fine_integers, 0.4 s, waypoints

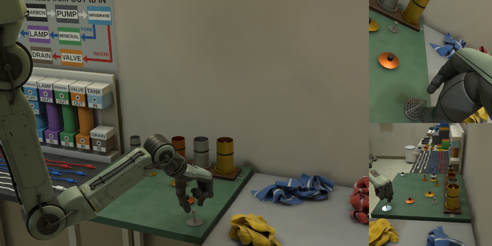R 549 -153 64, 4 0 -100, 98 -17 4, 15, tips 20 32 148, 20 81 150, 8 52 89, -13 48 79. Base. Camera -595 -1107 895, 71 61 -36, 64 -77 -4
54856,-15324,6438,23766,20069,453,1540,1970,3199,14827,2027,8101,15002,814,5198,8929,-1327,4837,7934,0,0,0

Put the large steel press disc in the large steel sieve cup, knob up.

54851,-15429,4900,23769,20065,450,657,1976,3653,14827,2148,7284,15005,802,5236,8921,-1330,4896,7905,12,0,-1
